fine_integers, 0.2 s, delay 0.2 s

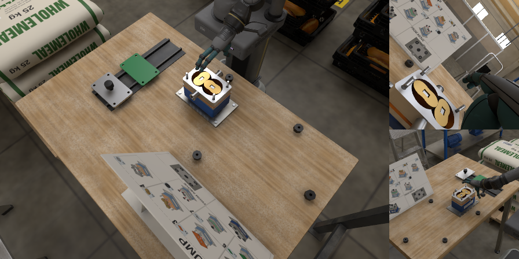R 414 229 991, 32 -3 -95, 95 -1 32, 81, tips 13 -31 89, 18 110 90, 3 111 91. Base. Camera 825 564 1603, -30 -32 -90, -70 72 -2
41402,22929,99094,20476,20125,3058,8060,1341,-3074,8893,1808,11011,8978,334,11059,9087,0,0,0

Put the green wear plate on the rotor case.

45932,13876,100883,21150,20777,2192,8060,1331,-3092,8874,1801,11026,8967,319,11067,9074,4,6,2
